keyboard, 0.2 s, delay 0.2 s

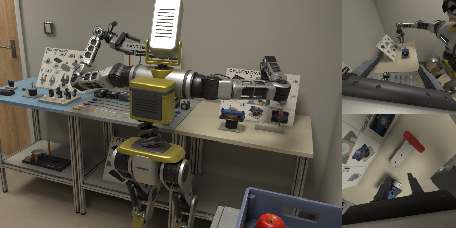R 507 541 1690, -1 100 -1, 52 0 -86, 46. L -187 299 1843, 95 28 -16, -27 43 -86, 110. Base. Camera 704, 1 35 94, 100 -3 0

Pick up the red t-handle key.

R> d32 f4 s5 q14
